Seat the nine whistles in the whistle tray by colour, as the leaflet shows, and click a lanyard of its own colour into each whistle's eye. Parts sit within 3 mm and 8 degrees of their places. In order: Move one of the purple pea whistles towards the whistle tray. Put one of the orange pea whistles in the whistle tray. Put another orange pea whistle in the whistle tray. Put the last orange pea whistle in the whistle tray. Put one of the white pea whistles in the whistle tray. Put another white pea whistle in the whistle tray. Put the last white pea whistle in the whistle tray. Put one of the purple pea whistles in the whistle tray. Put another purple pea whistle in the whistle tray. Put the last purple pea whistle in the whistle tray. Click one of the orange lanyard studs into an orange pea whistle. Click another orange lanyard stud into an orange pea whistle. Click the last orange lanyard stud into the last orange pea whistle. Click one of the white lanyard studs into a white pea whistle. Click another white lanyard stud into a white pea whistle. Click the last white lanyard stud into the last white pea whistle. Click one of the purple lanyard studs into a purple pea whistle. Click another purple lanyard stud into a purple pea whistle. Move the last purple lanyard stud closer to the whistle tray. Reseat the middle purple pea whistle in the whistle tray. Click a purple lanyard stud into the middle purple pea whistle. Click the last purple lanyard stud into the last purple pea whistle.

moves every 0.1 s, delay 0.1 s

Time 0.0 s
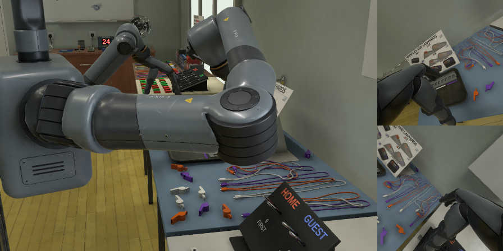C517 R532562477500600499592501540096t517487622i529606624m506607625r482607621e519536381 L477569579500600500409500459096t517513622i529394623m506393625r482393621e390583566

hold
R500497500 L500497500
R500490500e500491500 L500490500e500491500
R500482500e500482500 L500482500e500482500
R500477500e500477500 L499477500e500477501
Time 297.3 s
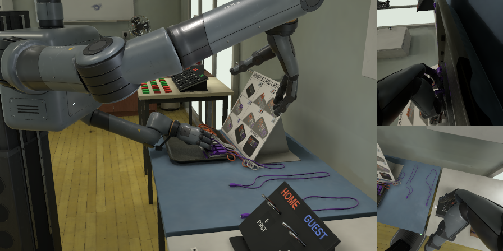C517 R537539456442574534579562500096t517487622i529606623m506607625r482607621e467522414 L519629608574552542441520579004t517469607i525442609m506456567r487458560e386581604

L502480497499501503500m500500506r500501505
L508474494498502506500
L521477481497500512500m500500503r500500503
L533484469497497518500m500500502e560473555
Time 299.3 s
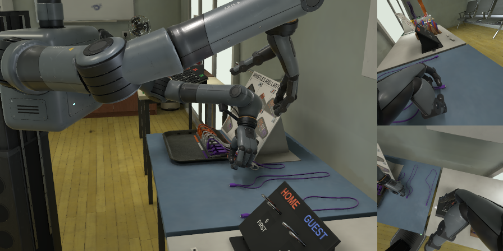C517 R537539456442574534579562500096t517487622i529606623m506607625r482607621e467522414 L535621542463593499476491597009t517471607i526436609m506456575r487460567e474571606

L499505497
hold
L500500501500500500500
hold
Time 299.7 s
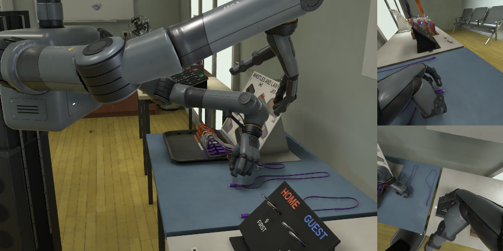C517 R536539456442574534579562500096t517487622i529606623m506607625r482607621e467522414 L535625536454589499481491598009t517471607i526436609m506456575r487460567e477572601

hold
hold
hold
L500503497t500501500i500499500
L501506494
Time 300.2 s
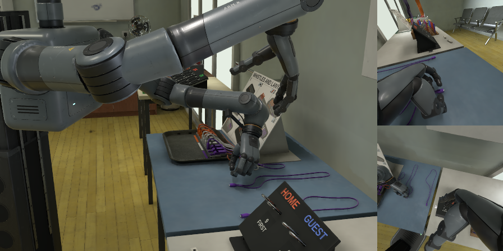C517 R536539456442574534579562500096t517487622i529606623m506607625r482607621e467522414 L535625537453588499481491598009t517471607i526436609m506456575r487460567e477572601

L502512490500499500500
L503517488
L502518491499499499500
L501515496
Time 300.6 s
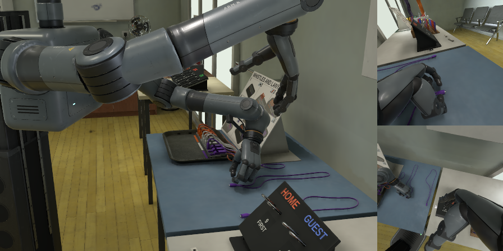C517 R537539456442574534579562500096t517487622i529606623m506607625r482607621e467522414 L535630533453588499480491598010t517472607i526435609m506456575r487460567e478574597

L500510500
L500506500
L500503500
hold
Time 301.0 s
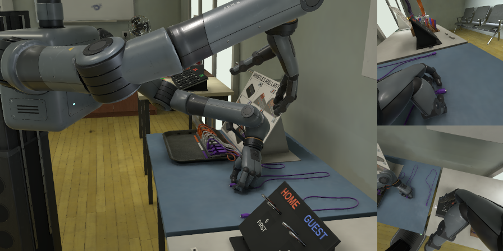C517 R536539456442574534579562500096t517487622i529606623m506607625r482607621e467522414 L536635532454589498480492598010t517472607i526435609m506456575r487460567e478575595

hold
Lt500497500i500503499
L499500500t500495500i499506499
hold
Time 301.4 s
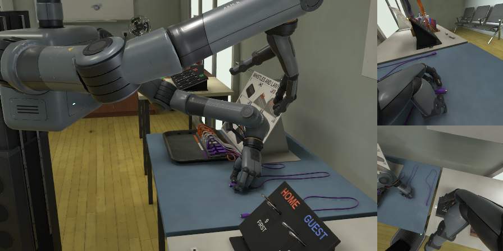C517 R536539456442574534579562500096t517487622i529606623m506607625r482607621e467522414 L536635532455589498480492598008t517471607i525436609m506456575r487460566e478575596

Li499505500
Li499504500
Li499504500
Lt500498500i499505500
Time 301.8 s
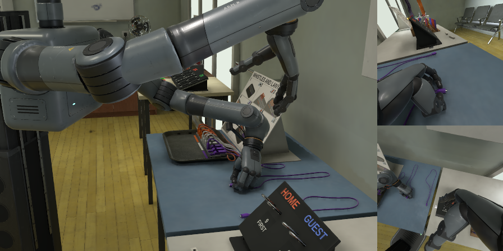C517 R536539456442574534579562500096t517487622i529606623m506607625r482607621e467522414 L536635531454589498479492598001t517467608i525443609m506456575r487460567e477575596

Lt500501500i500501500
L500500501t501497499i500503499m500500499r500500499
L500496501t501495498i500504498m500500497r500500497
L501490501
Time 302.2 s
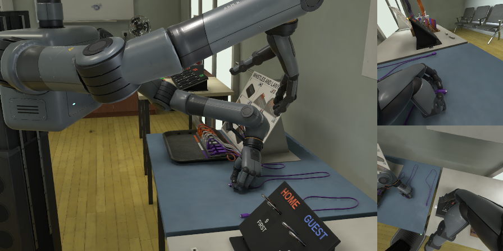C517 R536539456442574534579562500096t517487622i529606623m506607625r482607621e467522414 L536635532454589498480492598000t517467608i525445609m506456575r487460566e478575596

L501480501m500500497r500500497
L502470502t501497499i500503498m500500497r500500497
L503458508500500497500m500500497r500500497
L505447514500500494500m500500497r500499498
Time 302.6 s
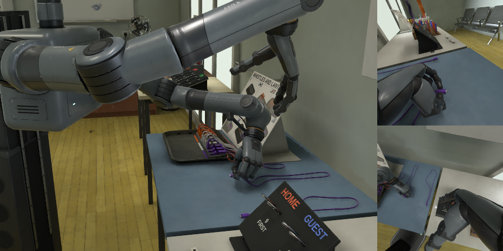C517 R537539456442574534579562500096t517487622i529606623m506607625r482607621e467522414 L537624533455589498479492598000t517467608i525445609m506456571r487460562e478573598

L505443519500499490500t500497499
L503443522499498486500
L501442523499496484500
L500443524499495483500
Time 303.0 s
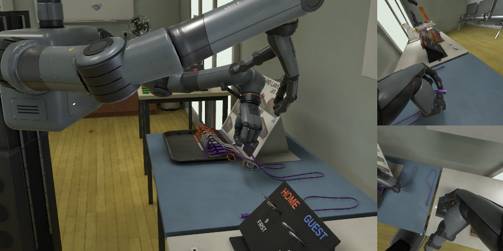C517 R537539456442574534579562500096t517487622i529606623m506607625r482607621e467522414 L539602540469595497477496597000t517467608i525445609m506456568r487459561e475566610

L499446528498494482500t501496498i500504498m500500499r500500499
L499451533498493481500t501495498m500500498r500499498
L500462543500492480500
L501475552501491479500m500499498
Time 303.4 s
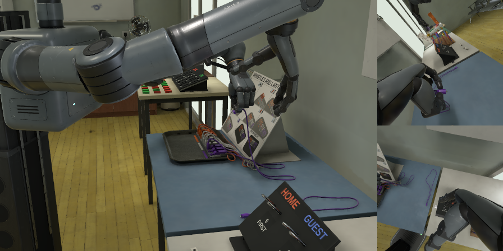C517 R537539456442574534579562500096t517487622i529606623m506607625r482607621e467522414 L540579552497600493468506594000t517467608i525445609m506456567r487458560e464559624

L502493556502491478500r500500499
L502508557504491477500
L500522554506490476500
L497533550508490476500
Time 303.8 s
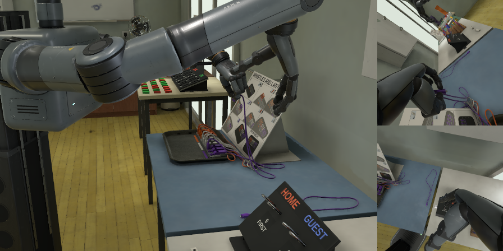C517 R536539456442574534579562500096t517487622i529606623m506607625r482607621e467522414 L542575579536593500458516589000t517466608i525444609m506455566r487458558e442560633

L491543542509490476500
L485551534510490476500
L479556525510489476500
L476557517510489478500e439535447
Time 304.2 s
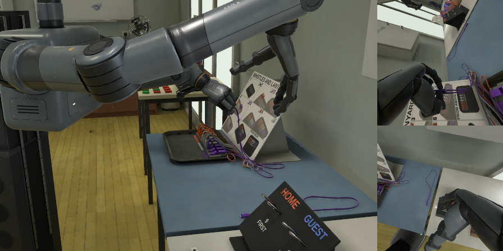C517 R537539456442574534579562500096t517487622i529606623m506607625r482607621e467522414 L539591595562577517452520585000t517466608i525445609m506455565r487458558e414572627

L471556509509489482500
L468554504507490485500
L473544500505493489500
L480534498503496494500t502496498
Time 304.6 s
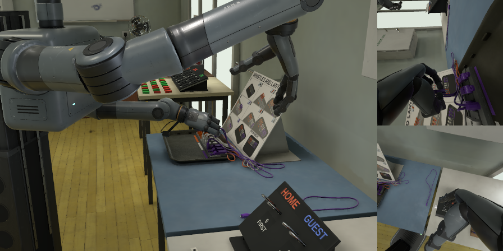C517 R536539456442574534579562500096t517487622i529606623m506607625r482607621e467522414 L525616601577552537445524580000t517466608i525445609m506455565r487458558e390583605

L488522498501498497500
L494512498
L498505499
Lt501497499m500501501r500500501
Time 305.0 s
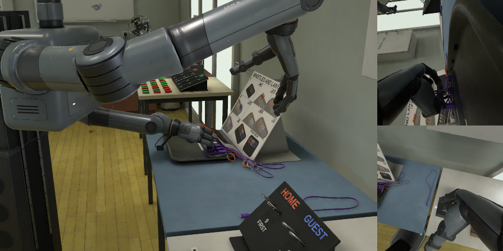C517 R537539456442574534579562500096t517487622i529606623m506607625r482607621e467522414 L521624600578548540444525579000t517466608i525445609m506455565r487458558e385583598

hold
Li500503499
Lm500500501r500501501
Lm500500502r500501501
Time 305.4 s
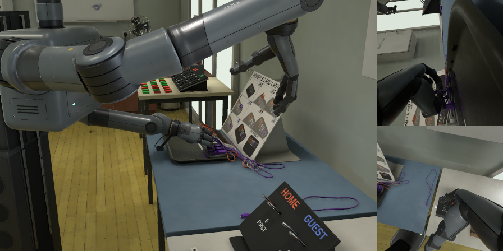C517 R536539456442574534579562500096t517487622i529606623m506607625r482607621e467522414 L521624600578548540444525579000t517466608i525445609m506456566r487458559e385583598

Lt500497499r500501502
hold
hold
L500500500500499500500
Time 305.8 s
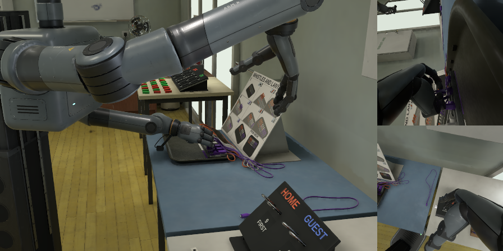C517 R536539456442574534579562500096t517487622i529606623m506607625r482607621e467522414 L521624600578548540444525579000t517466608i525445609m506456568r487459561e385583598

L501501500
L501503500501499500500
L500504500
L499504500
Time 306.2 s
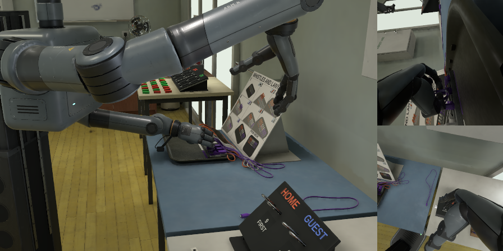C517 R536539456442574534579562500096t517487622i529606623m506607625r482607621e467522414 L521625600577548541443524578000t517466608i525445609m506456568r487459561e385584597

L500504500
L500505500
L500504500
L500504500
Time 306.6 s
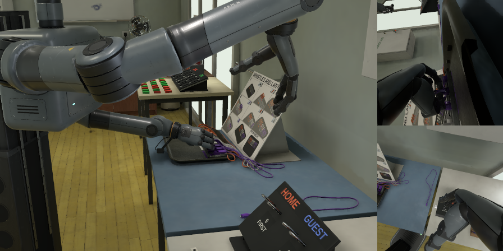C517 R536539456442574534579562500096t517487622i529606623m506607625r482607621e467522414 L521626600577548541443524578000t516466608i525445610m506456568r487459561e385585596

L500504500
L499504500
L498503500t503496499i500503498r500500499
Lt503496498i500504497m500500499r500499499
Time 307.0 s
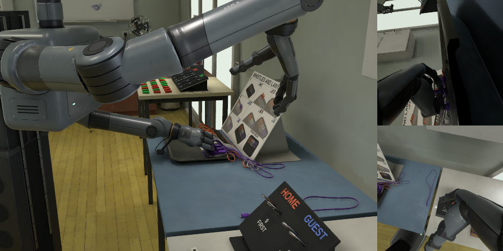C517 R536539456442574534579562500096t517487622i529606623m506607625r482607621e467522414 L521627600577548541443524578000t516466608i525445610m506456568r487459561e385585596

Lm500500498r500499498
L500499500
L500496500r500500498
Li500504498m500499499r500500499
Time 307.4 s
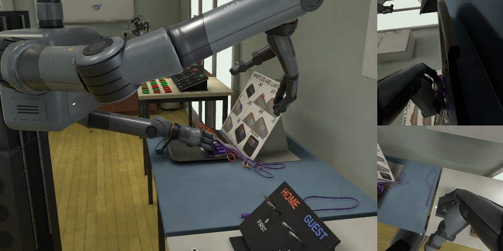C517 R536539456442574534579562500096t517487622i529606623m506607625r482607621e467522414 L521627600577548541443524578000t517466608i525445609m506456566r487458559e385585596

Lt501497499i500503499
L500499500m500500501r500500501
Lm500501502r500500502
hold
